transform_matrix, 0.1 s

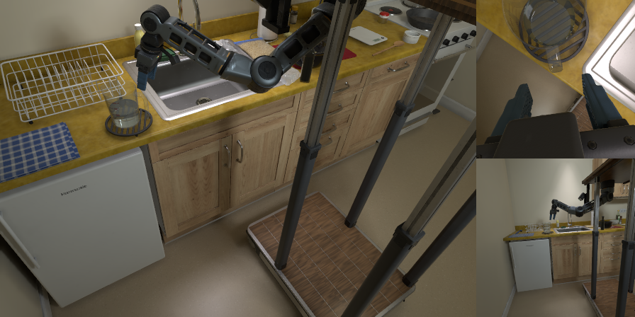R 506 666 1125, 20 21 -96, 72 -70 0, 65. Camera -497 946 1723, 60 -40 -69, -53 -85 4
matrix: 0.669 0.715 0.203 0.506 0.685 -0.699 0.205 0.666 0.289 0.002 -0.957 1.125; gripper: 0.065

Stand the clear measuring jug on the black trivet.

done
